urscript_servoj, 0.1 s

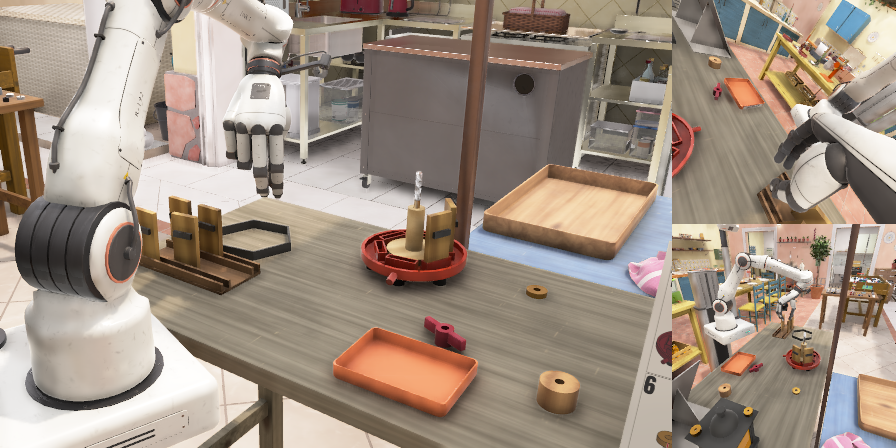R joints -37 28 82 -60 135 116, 477 239 185, 1 -1 -100, -63 -78 0, 26, tips 21 43 176, 34 90 178, 9 90 178, -14 57 93, -30 55 85. Torso joints 461. Base. Camera -152 -791 589, 56 74 -37, 80 -59 2
servoj([-0.6403, 0.4823, 1.4289, -1.0488, 2.3569, 2.0251])
rq_move(206)
set_thumb([0.021, 0.043, 0.176])
set_index([0.034, 0.090, 0.178])
set_middle([0.009, 0.090, 0.178])
set_ring([-0.014, 0.057, 0.093])
set_little([-0.030, 0.055, 0.085])
set_torso([0.461])
set_base([0.000, 0.000, 0.0000])

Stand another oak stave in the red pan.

servoj([-0.6989, 0.4665, 1.4653, -0.9273, 2.3510, 2.1831])
set_thumb([0.022, 0.043, 0.176])
